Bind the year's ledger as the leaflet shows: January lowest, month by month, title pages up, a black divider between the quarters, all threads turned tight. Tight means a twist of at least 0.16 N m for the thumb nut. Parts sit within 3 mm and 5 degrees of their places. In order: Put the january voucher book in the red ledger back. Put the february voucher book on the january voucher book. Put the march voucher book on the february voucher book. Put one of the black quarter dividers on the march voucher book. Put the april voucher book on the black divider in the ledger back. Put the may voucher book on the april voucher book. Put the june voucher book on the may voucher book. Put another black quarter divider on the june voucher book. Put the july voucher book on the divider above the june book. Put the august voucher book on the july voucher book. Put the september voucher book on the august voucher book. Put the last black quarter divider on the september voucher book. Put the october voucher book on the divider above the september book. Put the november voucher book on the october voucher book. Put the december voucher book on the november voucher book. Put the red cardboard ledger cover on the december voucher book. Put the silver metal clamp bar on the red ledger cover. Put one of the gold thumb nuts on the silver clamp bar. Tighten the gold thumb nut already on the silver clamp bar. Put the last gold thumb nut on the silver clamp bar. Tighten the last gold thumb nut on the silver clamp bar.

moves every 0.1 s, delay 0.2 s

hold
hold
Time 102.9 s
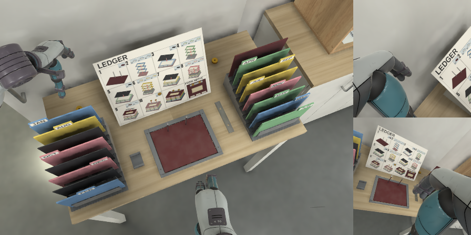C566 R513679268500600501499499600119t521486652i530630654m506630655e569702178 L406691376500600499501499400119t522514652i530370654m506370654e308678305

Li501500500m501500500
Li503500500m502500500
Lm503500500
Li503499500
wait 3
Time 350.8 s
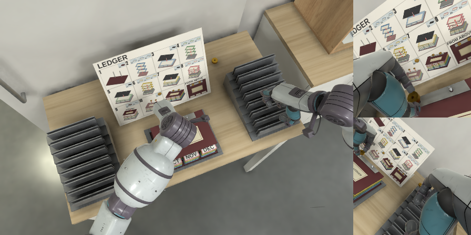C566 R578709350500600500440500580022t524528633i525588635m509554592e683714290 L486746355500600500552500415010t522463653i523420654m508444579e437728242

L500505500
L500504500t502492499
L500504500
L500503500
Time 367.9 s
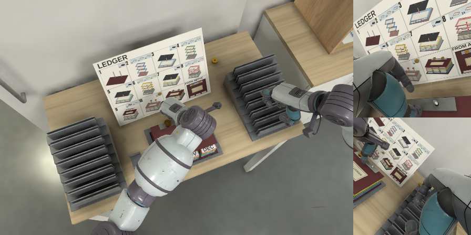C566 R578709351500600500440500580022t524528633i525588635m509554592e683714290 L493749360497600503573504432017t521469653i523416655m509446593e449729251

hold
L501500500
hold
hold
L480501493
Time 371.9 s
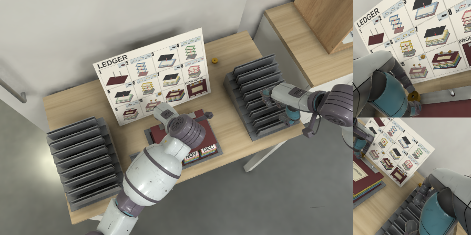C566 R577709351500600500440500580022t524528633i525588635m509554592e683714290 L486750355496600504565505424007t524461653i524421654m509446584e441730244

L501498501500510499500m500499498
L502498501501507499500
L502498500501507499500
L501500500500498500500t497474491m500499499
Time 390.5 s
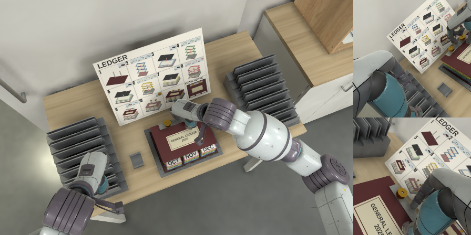C566 R507748359497600503422495563017t522532653i523585655m509555592e628740303 L442708297500600499510499400022t521472653i522412655m509446592e398710183

R512501525i500485498
R490500515500501500500i500495499
R468500499i500499500
R457499486
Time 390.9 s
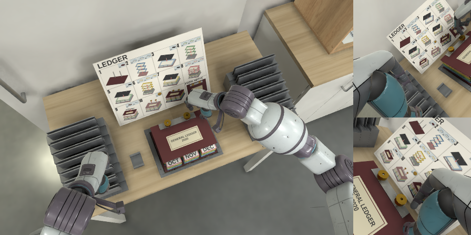C566 R516748369496600502422495563017t521532653i523583654m509555592e630738304 L443708297500600499510499400022t521472653i522412655m509446592e398710183

R460500475i500501501
R471499471
R490500475t506509499
R511501485
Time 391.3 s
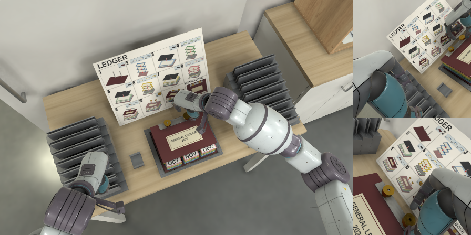C566 R501747363497600503423496563024t518525654i523584655m509555592e619739304 L443708297500600499510499400022t521472653i522412655m509446592e398710183

R531501501t501501500
R542500514e535497497
R540499525t499500501e530493499
R533501531t499500500e520493500
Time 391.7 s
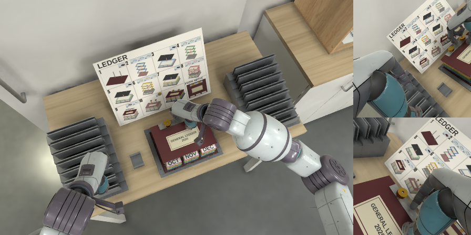C566 R506748359496600504423495563018t522532653i523585655m509555592e628740303 L442708297500600499510499400022t521472653i522412655m509446592e398710183

R513501525499501500500i500486498e502494502
R490500515i500496499
R467500499i500500499
R457500486i500501500
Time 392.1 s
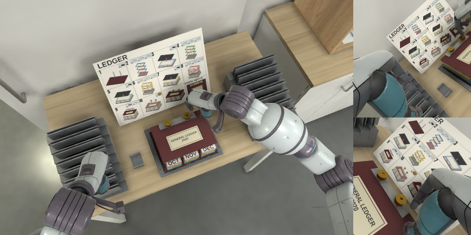C566 R516748369496600503423495564017t521532653i523583655m509555592e630738304 L443708298500600499510499400022t521472653i522412655m509446592e398710183

R459500475
R471500471501501500500
R489500475t506509499
R511500485t503505500
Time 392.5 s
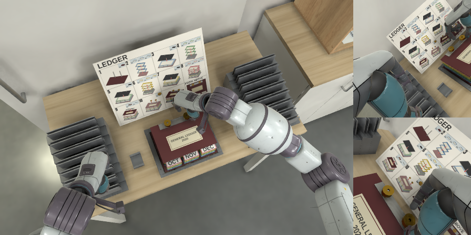C566 R501748363496600502423496564024t518525654i523584655m509555592e619739304 L443708297500600499510499400022t521472653i522412655m509446592e398710183

R531500500t501501500
R542501514e535497497
R540500525
R533501530
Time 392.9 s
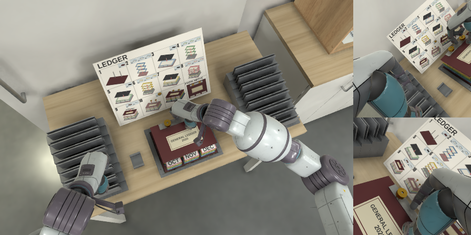C566 R504748358497600504424495564017t522532653i523584655m509555592e624741303 L442709297500600499510499401022t521472653i522412655m509446592e398710183

R513501524i500486498
R490500515i500496499
R467500500i500499500
R457500487i500501500
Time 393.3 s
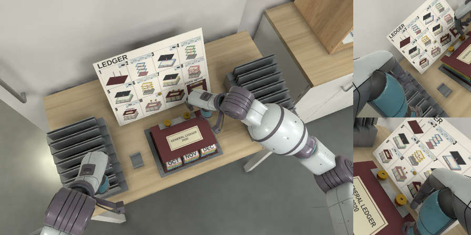C566 R516748369496600503424495564017t522532653i523583654m509555592e630738304 L443708298500600499510499400022t521472653i522412655m509446592e398710183

R459500476
R470500471t502502500i500501500
R489500475t506509499
R508500484t502505500
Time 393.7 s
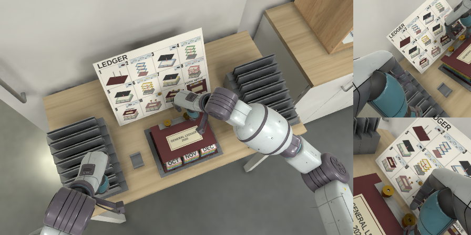C566 R503748365497600503424496564025t517524654i523584654m509555592e621739305 L442708297500600499510499400022t521472653i522412655m509446592e398710183

R512500492t500501500
hold
hold
hold
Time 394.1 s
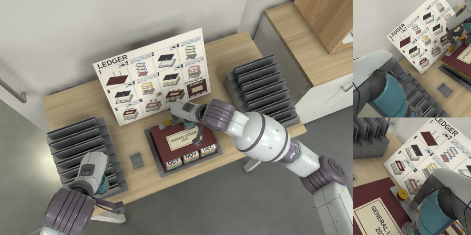C566 R502748357496600504424495564017t522532653i523584654m509555592e622741303 L442708297500600499510499400022t521472653i522412655m509446592e398710183

hold
hold
R502500500
hold
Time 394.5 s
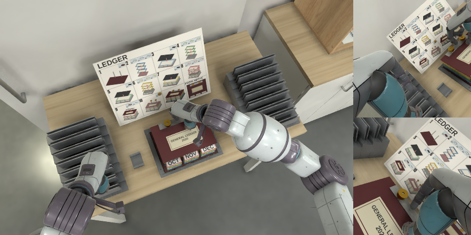C566 R502748357496600503424495564017t522532653i523584654m509555592e622741303 L442708297500600499510499400022t521472653i522412655m509446592e398710183

hold
hold
R519500509e516496500
R537500518499501499500e529494499
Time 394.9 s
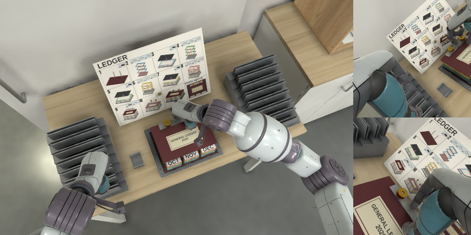C566 R502748357496600503424495564017t522532653i523584654m509555592e622741303 L443708297500600499510499400022t521472653i522412655m509446592e398710183

R542500527e530493499
R533501530
R513501524i500487499
R490500515i500496500
